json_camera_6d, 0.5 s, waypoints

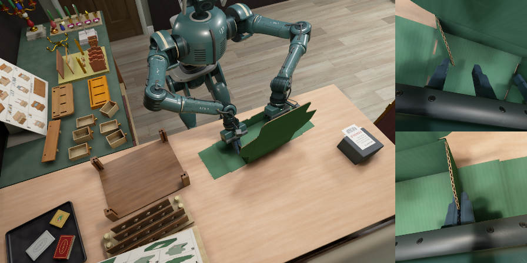R 186 87 1080, 30 86 42, -87 43 -26, 2. L 352 -17 1083, 9 82 57, -85 36 -38, 43. Base. Camera 968, -5 -57 -82
{"right": {"position": [0.186, 0.087, 1.080], "rotation": [0.400, 0.289, -0.870, -0.867, 0.426, -0.257], "gripper": 0.002}, "left": {"position": [0.352, -0.017, 1.083], "rotation": [0.516, 0.452, -0.727, -0.852, 0.358, -0.382], "gripper": 0.043}, "base": [0.000, 0.000, 0.000]}

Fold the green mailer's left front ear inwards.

{"right": {"position": [0.187, 0.095, 1.091], "rotation": [0.415, 0.279, -0.866, -0.859, 0.433, -0.273], "gripper": 0.000}, "left": {"position": [0.367, -0.138, 1.121], "rotation": [0.526, 0.646, -0.553, -0.843, 0.311, -0.439], "gripper": 0.000}, "base": [0.000, 0.000, 0.000]}
